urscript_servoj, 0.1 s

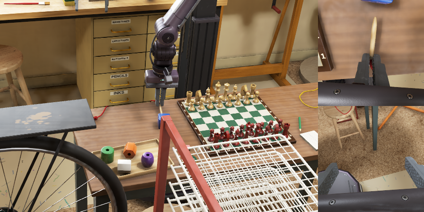R joints 14 60 -45 124 -44 -8 -140, 355 -55 160, 16 72 -67, 98 -19 3, 110. L joints -1 98 -59 107 -30 -7 -2, 222 487 29, 0 0 -100, 98 -18 0, 6. Torso joints 815. Camera 764 1963 1062, -29 -78 -56, -95 30 7
servoj([0.2467, 1.0436, -0.7839, 2.1590, -0.7662, -0.1459, -2.4454]) # right
rq_move(0) # right
servoj([-0.0097, 1.7121, -1.0330, 1.8664, -0.5222, -0.1147, -0.0299]) # left
rq_move(242) # left
set_torso([0.815])

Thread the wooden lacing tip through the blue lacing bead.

servoj([0.2475, 1.0426, -0.7843, 2.1582, -0.7670, -0.1462, -2.4453]) # right
servoj([-0.0178, 1.7235, -1.0438, 1.8612, -0.5046, -0.1006, -0.0578]) # left
rq_move(254) # left
